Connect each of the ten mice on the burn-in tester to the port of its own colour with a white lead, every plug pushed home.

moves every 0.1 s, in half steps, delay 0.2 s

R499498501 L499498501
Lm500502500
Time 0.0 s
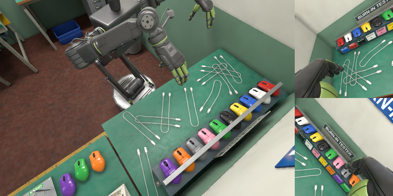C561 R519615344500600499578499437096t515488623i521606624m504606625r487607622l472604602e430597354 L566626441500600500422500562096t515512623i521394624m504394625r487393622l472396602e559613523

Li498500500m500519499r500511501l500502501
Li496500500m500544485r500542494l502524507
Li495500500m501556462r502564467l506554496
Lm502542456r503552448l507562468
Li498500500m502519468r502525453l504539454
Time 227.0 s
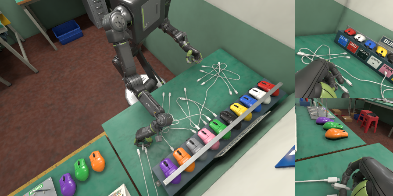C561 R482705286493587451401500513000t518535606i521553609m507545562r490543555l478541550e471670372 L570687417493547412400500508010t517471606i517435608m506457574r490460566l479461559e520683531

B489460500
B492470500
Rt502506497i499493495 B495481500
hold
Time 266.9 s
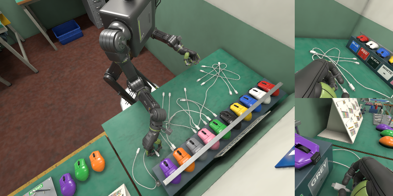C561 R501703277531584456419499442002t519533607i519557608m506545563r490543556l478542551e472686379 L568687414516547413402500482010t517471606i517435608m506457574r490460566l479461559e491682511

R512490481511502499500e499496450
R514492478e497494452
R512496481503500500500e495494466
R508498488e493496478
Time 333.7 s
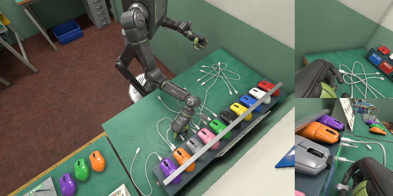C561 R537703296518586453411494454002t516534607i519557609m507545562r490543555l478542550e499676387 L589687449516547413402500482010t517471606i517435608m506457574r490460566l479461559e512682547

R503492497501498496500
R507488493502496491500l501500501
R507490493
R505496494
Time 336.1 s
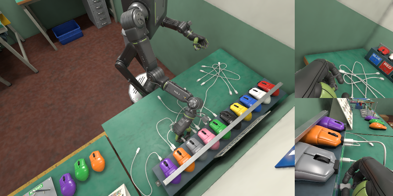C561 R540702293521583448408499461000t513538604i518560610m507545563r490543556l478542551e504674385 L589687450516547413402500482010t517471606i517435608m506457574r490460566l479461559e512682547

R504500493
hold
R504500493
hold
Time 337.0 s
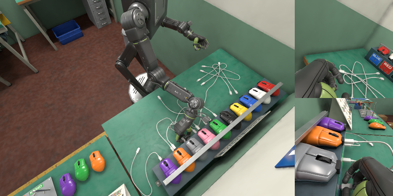C561 R541702293521583448408499461000t513539604i518561611m507545563r490543556l478542551e504674385 L589687449516547413402500482010t517471606i517435608m506457574r490460566l479461559e512682547

Rt505491504i499504497m499499510r500496507l501498507
Rt505488503i499507497m499499509r500498508l501498507
Rt504489502i499509499
Rt501495500i500505500m500500502
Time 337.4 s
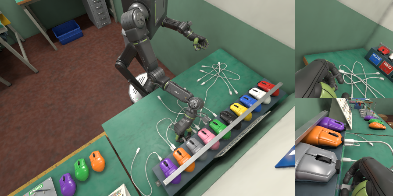C561 R541702292521583448408499461003t516534606i518561607m506544571r490540561l479540555e504674385 L589687449516547413402500482010t517471606i517435608m506457574r490460566l479461559e512682547

Ri500501500l500500501
R497498503500498500500i500499500r500500501
R492502509500490500500
R484506518500480500500e454526515
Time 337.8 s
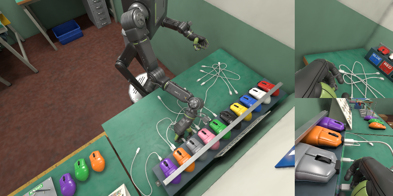C561 R541702293522583448408499461013t517527606i518568607m506543574r490540565l479539559e504674385 L589687449516547413402500482010t517471606i517435608m506457574r490460566l479461559e512682547

R480506522499476499500
R481504521499478499500
R491502513501486499500
R497500506
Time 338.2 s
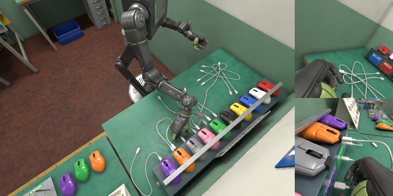C561 R538703296529582451415499448013t518527607i517567607m506543574r490540566l479539559e496678388 L589687449516547413402500482010t517471606i517435608m506457574r490460566l479461559e512683547

hold
hold
R499498501t500505500i501495501
R499500501
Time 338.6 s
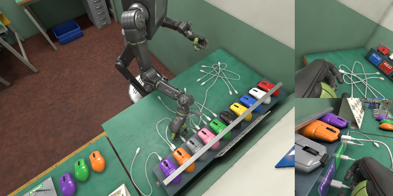C561 R537704297531583453417500444013t518527607i517567607m506543574r490540566l479539559e492680390 L589688449516547413402500482010t517471606i517435608m506457574r490460566l479461559e512683547

Ri500495500
R499498501i500494500
Ri500494500
Rt500502500
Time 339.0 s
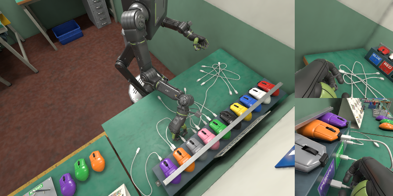C561 R537704297531583453417500445007t518531607i518562608m506543574r490540566l479539559e492680390 L589687449516547413402500482010t517471606i517435608m506457574r490460566l479461559e512683547

Rt500503500i501494500
Rt500504500i501494500
Rt500504500i501494499
Rt500503498i501495497
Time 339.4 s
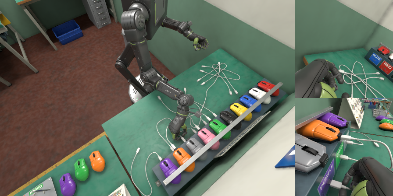C561 R537704297531583453417500445001t518534607i519556609m506543574r490540566l479539559e492680390 L589687449516547413402500482010t517471606i517435608m506457574r490460566l479461559e512683547

Rt501511494i502489492m500500497r500500497l500500498
Rt502517490i504483488
Rt502519489i503482487m500500497r500500497l501500497
Rm500500497r500500497
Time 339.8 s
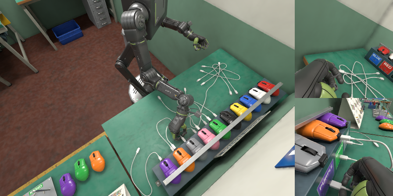C561 R537704297531583453417500445001t518534607i520555610m506543573r490540565l479539558e492680390 L589687449516547413402500482010t517471606i517435608m506457574r490460566l479461559e512683547

R501496501t502516490i503484488m500500497r500500497l501501498
R503494500t503517490i504483488m500500497r500500497l501501498
R507494495500502500500m500500497r500500497l500500498
R512494489500504500500t502519489i504481487m500500497l500500498
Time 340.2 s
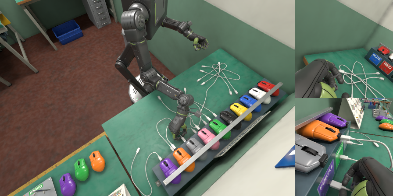C561 R537704297531583453417500445000t517534607i519555610m506543569r490540562l479539556e492680390 L589687449516547413402500482010t517471606i517435608m506457574r490460566l479461559e512683547

R516494482497506500500m500500497r500501497l500500498
R519494479497504500500m500500497l500501498
R519494482m500501498l500501498
hold
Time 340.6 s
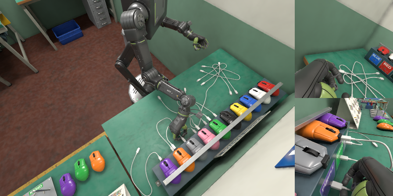C561 R537704296529583452415499448000t514534607i518556610m506543565r490541558l479540553e494679389 L589687450516547413402500482010t517471606i517435608m506457574r490460566l479461559e512683547

R507496495499498499500i505480486m500501499r500501499l500501499
R503496500499496499500
R503498500
R503498500t505519488r499501499
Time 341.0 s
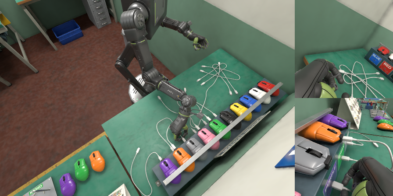C561 R538703296529583452415499448001t514534607i518556610m506544563r490541557l478541551e495678388 L589687450516547413402500482010t517471606i517435608m506457574r490460566l479461559e512683547

hold
hold
R503496497509492505500t506521487i505480485r500501500
R501494496515484511500i505479484
R504494493510490507500t505521486
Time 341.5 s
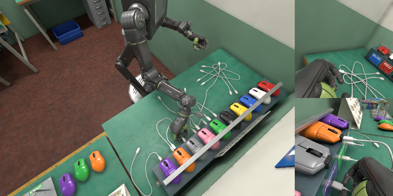C561 R538703296530582452415499447001t514534608i518556610m506545563r490542556l478542551e495679389 L589687449516547413402500482010t517471606i517435608m506457574r490460566l479461559e512683547

R507494493503500503500
R509494490500504500500
R511496488
R512496487499502499500
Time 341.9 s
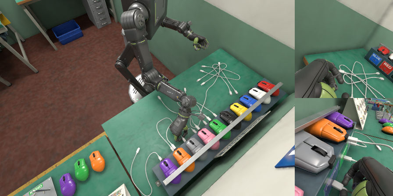C561 R538703296528587460419500441001t515534608i518555610m506545563r490543556l478542551e495678386 L589687449516547413402500482010t517471606i517435608m506457574r490460566l479461559e512683547

R511496485
R508496491499498499500
R503496497499494499500
hold
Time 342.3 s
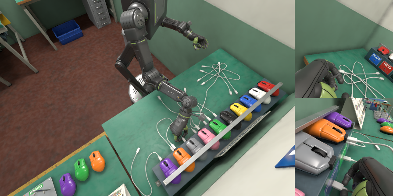C561 R538703295527587460417500444001t514534607i518556610m506545563r490543556l478542551e496677386 L589687450516547413402500482010t517471606i517435608m506457574r490460566l479461559e512683547

hold
hold
R505496497504496504500t506523485i505478483
R504494496510494507500
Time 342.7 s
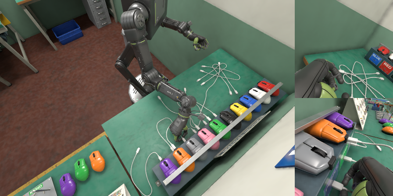C561 R538703295529587460419500441001t514534608i518555610m506545563r490543556l478542551e495678387 L589687449516547413402500482010t517471606i517435608m506457574r490460566l479461559e512683547

R508496494506500505500t506524484i506477482
R511496491501510501500
R512496489500510500500
R514496488500508500500
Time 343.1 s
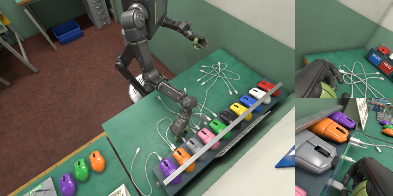C561 R538703296525590464419499441001t514534608i518556610m506545563r490543556l478542551e496677385 L589687449516547413402500482010t517471606i517435608m506457574r490460566l479461559e512683547

R515496486499506499500
R516496485
R509496490499494499500
R505496494499486499500
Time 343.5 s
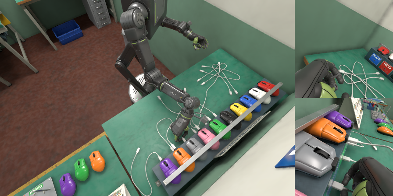C561 R538703295523590463416500446001t513534607i518556610m506545563r490543556l478542551e499675384 L589687450516546413402500482010t517471606i517435608m506457574r490460566l479461559e512683547

R504498496
R507498495500496500500
hold
hold
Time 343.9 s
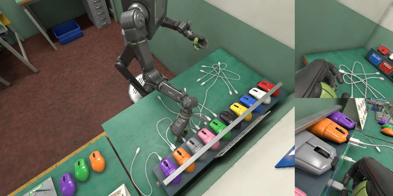C561 R538703295526590464419500441001t514534608i518556610m506545563r490543556l478542551e497676385 L589687449516547413402500482010t517471606i517435608m506457574r490460566l479461559e512683547

R503498500
R500498503t506523484
R499498504t505518489i504484488m500500502r500499502l500499501
Rt504506496i501498495m500499507r500496504l501498505
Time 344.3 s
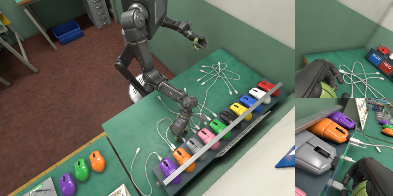C561 R538703295526590464419500441001t514534608i518555610m506545563r490543556l478542551e496676385 L589687449516547413402500482010t517471606i517435608m506457574r490460566l479461559e512683547

Rt503497499i499508498m500499507r500498508
Rt503495499i499510498r500499507l501499507
Rt502493500i499510500m500500502r500500505
Rt500496500i499504500m500500502l500499502
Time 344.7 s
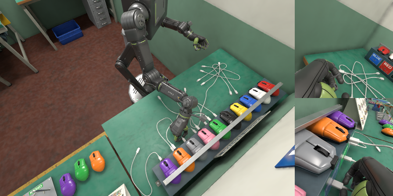C561 R538703296526590464419500441003t517534606i518559607m506544569r490540562l479540556e496677385 L589687449516547413402500481010t517471606i517435608m506457574r490460566l479461559e512683547

Rt500499500m500500504r500500501l500500501
R499496501i500499500r500500501
R497488503t500501500i500499500
R496480507
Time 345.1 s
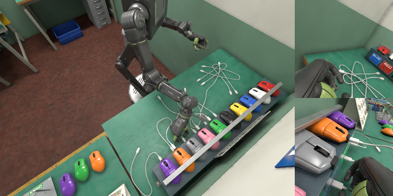C561 R538703296526590464419500441011t518528606i517566608m506543572r490540565l479539559e496677385 L589688449516547413402500482010t517471606i517435608m506457574r490460566l479461559e512683547

R491474516e487504502
R486470525
R482476527
R483484525500502500500
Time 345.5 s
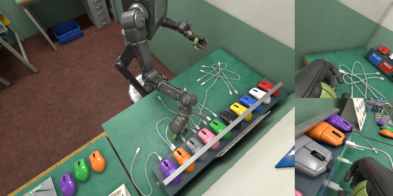C561 R536699298526590464419500441010t518529606i517565608m506543574r490540566l479539560e495677386 L589687449516547413402500482010t517471606i517435608m506457574r490460566l479461559e512683547

R491492516
R497496506
hold
hold
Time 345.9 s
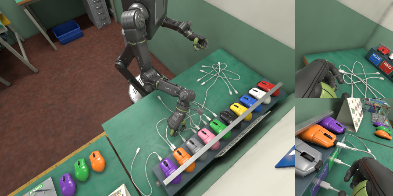C561 R534696302525590464419500442010t518529606i517565608m506543574r490540566l479539560e493679388 L589687449516547413402500482010t517471606i517435608m506457574r490460566l479461559e512683547

R491486513
R480472528
R468460544499494499500
R459456555500486497500
R455468556501466499500e422520530
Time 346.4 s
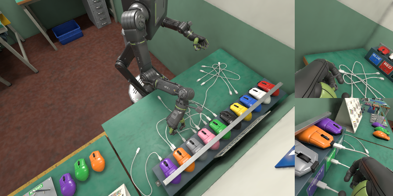C561 R532694305525590464419500442010t518529606i517565608m506543574r490540566l479539560e491680389 L589688449516547413402500482010t517471606i517435608m506457574r490460566l479461559e512683547

R453484552500448500500e393516533
R456496544499438499500e382506536
R460502539498436496500e380496535
R462502539498436496500e380484532
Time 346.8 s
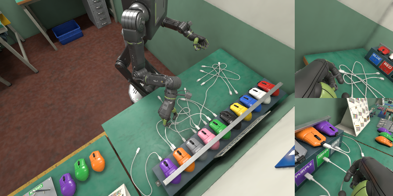C561 R523687316534590471435500424010t518529606i517565608m506543574r490540566l479539560e475684396 L589687449516547413402500482010t517471606i517435608m506457574r490460566l479461559e512683547

R465502539500438497500e387474527
R472502531500450497500e408470519
R481502524500462497500
R491500513501480499500
